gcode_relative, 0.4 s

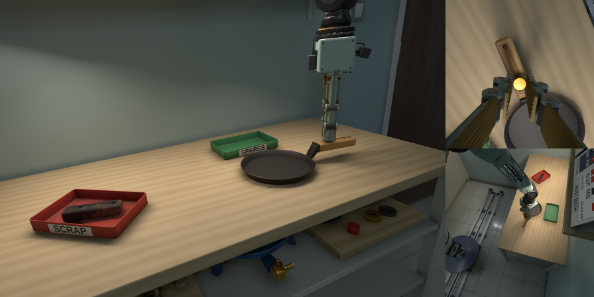R 774 388 887, 0 0 -100, -79 61 0, 22. Camera 241 927 1115, 87 -35 -34, -40 -91 -8

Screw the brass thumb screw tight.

G91 G1 X-0.7 Y0.1 Z-0.1 A-0.1 B0.0 C-35.2 S12.7
